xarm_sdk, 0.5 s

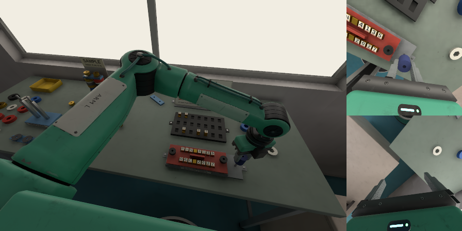R 429 -549 232, -1 -1 -100, 58 81 -1, 110. L 416 -202 87, 0 0 -100, 33 -94 0, 33. Base. Camera 134 10 562, 69 12 -72, 17 -99 0
right.set_servo_cartesian([428.6, -548.9, 231.6, -179.6, -0.1, 144.3])
right.set_gripper_position(850)
left.set_servo_cartesian([415.5, -201.8, 86.7, -179.8, -0.1, 19.5])
left.set_gripper_position(255)
base.move(0.0, 0.0, 0.0)

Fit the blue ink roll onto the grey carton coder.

right.set_servo_cartesian([428.6, -549.1, 231.4, -179.6, -0.1, 144.3])
left.set_servo_cartesian([415.5, -201.1, 74.4, -179.8, -0.2, 19.5])
left.set_gripper_position(240)
base.move(0.1, 0.0, 0.0)
